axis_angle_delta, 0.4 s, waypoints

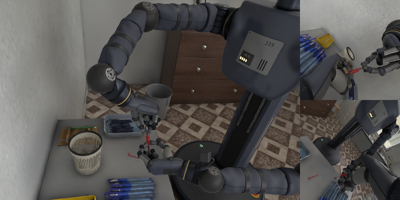R 520 -52 814, -7 21 -98, -97 22 11, 0, tips 15 39 125, 24 54 126, 7 54 125, -10 41 59, -22 40 53. L 515 -47 756, -10 -99 7, -98 11 17, 0, tips 18 -35 106, 19 -55 108, 6 -44 64, -10 -42 58, -21 -41 52. Camera 827 316 1263, -52 -63 -58, -81 58 10

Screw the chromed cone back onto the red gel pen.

right position: 0.0 0.0 0.0; gripper: 0.8; thumb: 0.0 -0.5 0.0; index: 0.0 0.5 0.0; middle: 0.0 0.5 0.0; ring: 0.0 0.0 0.1; little: 0.0 0.0 0.0
left position: 0.0 0.0 0.0; gripper: 0.0; thumb: 0.1 -0.4 -0.1; index: 0.1 0.4 -0.2; middle: 0.0 0.0 0.0; ring: 0.0 0.0 0.0; little: 0.0 0.0 0.0
